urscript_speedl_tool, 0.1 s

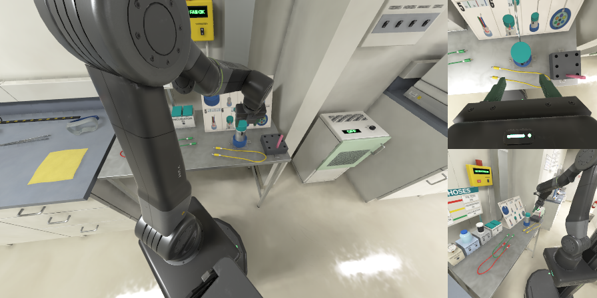R 98 448 507, -3 94 34, 99 0 10, 72. Base. Camera 664, 0 78 63, 100 0 0

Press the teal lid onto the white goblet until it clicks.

halt
